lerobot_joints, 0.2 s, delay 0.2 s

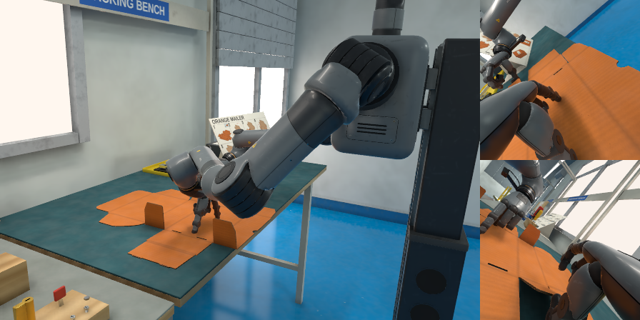R joints 27 36 -19 60 117 -60 -90, 626 -202 868, 25 52 -81, 35 74 58, 25, tips 18 18 107, 27 76 109, 6 44 75, -13 40 67. L joints 31 30 -49 91 69 -62 -47, 500 13 834, 0 -1 -100, 1 100 -1, 70, tips 17 12 122, 29 -105 123, 6 -44 75, -13 -40 67. Torso joints 749. Base. Camera -16 931 1299, 39 -89 -24, -91 -41 4
{"right_j1.pos": 27.3, "right_j2.pos": 35.9, "right_j3.pos": -18.8, "right_j4.pos": 60.0, "right_j5.pos": 116.9, "right_j6.pos": -59.7, "right_j7.pos": -90.1, "right_grip.pos": 26, "right_thumb_x.pos": 18.0, "right_thumb_y.pos": 17.9, "right_thumb_z.pos": 106.7, "right_index_x.pos": 26.6, "right_index_y.pos": 75.7, "right_index_z.pos": 109.1, "right_middle_x.pos": 5.6, "right_middle_y.pos": 43.7, "right_middle_z.pos": 74.6, "right_ring_x.pos": -13.1, "right_ring_y.pos": 40.1, "right_ring_z.pos": 66.9, "left_j1.pos": 30.9, "left_j2.pos": 30.1, "left_j3.pos": -49.0, "left_j4.pos": 91.4, "left_j5.pos": 69.2, "left_j6.pos": -61.5, "left_j7.pos": -47.0, "left_grip.pos": 73, "left_thumb_x.pos": 16.6, "left_thumb_y.pos": 12.2, "left_thumb_z.pos": 122.1, "left_index_x.pos": 29.0, "left_index_y.pos": -105.0, "left_index_z.pos": 123.4, "left_middle_x.pos": 5.6, "left_middle_y.pos": -43.9, "left_middle_z.pos": 75.0, "left_ring_x.pos": -13.1, "left_ring_y.pos": -40.4, "left_ring_z.pos": 66.5, "t1.pos": 748.9, "forward.pos": 0.0, "left.pos": 0.0, "turn_left.pos": 0.0}

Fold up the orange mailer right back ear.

{"right_j1.pos": 27.4, "right_j2.pos": 35.6, "right_j3.pos": -18.9, "right_j4.pos": 60.1, "right_j5.pos": 116.9, "right_j6.pos": -59.5, "right_j7.pos": -89.9, "right_grip.pos": 26, "right_thumb_x.pos": 18.0, "right_thumb_y.pos": 18.0, "right_thumb_z.pos": 107.7, "right_index_x.pos": 26.2, "right_index_y.pos": 76.0, "right_index_z.pos": 109.4, "right_middle_x.pos": 5.6, "right_middle_y.pos": 43.7, "right_middle_z.pos": 75.2, "right_ring_x.pos": -13.1, "right_ring_y.pos": 40.2, "right_ring_z.pos": 66.8, "left_j1.pos": 30.8, "left_j2.pos": 29.8, "left_j3.pos": -49.3, "left_j4.pos": 90.3, "left_j5.pos": 69.5, "left_j6.pos": -61.3, "left_j7.pos": -47.9, "left_grip.pos": 57, "left_thumb_x.pos": 16.6, "left_thumb_y.pos": 4.2, "left_thumb_z.pos": 124.1, "left_index_x.pos": 27.9, "left_index_y.pos": -93.5, "left_index_z.pos": 126.7, "left_middle_x.pos": 5.6, "left_middle_y.pos": -43.9, "left_middle_z.pos": 74.3, "left_ring_x.pos": -13.1, "left_ring_y.pos": -40.3, "left_ring_z.pos": 65.8, "t1.pos": 748.4, "forward.pos": 0.0, "left.pos": 0.0, "turn_left.pos": 0.0}
